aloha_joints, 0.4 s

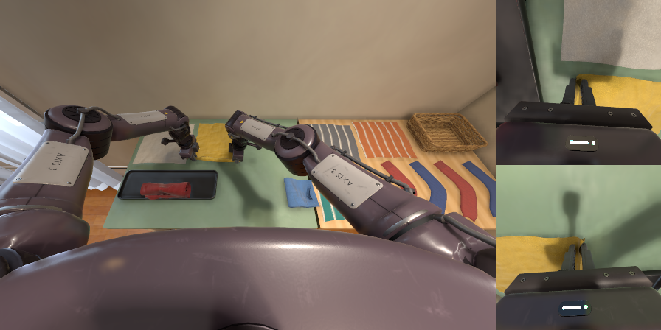R joints 69 -18 -126 21 -52 22 55, 560 57 794, 1 14 -99, -100 3 0, 11. L joints 78 26 -125 54 -50 13 34, 570 275 793, 1 0 -100, 100 -4 1, 11. Torso joints 815. Base. Head 0 60. Camera 121 2 1509, 49 0 -87, 0 -100 0
[1.368, 0.450, -2.183, 0.936, -0.867, 0.223, 0.596, 0.10, 1.209, -0.318, -2.208, 0.375, -0.913, 0.392, 0.966, 0.10, 0.815, 0.000, 0.000, 0.000, 0.001, 1.051]

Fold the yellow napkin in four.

[1.361, 0.442, -2.186, 0.915, -0.865, 0.235, 0.590, 0.07, 1.226, -0.317, -2.288, 0.409, -0.861, 0.442, 1.052, 0.07, 0.814, 0.000, 0.000, 0.000, 0.001, 1.049]
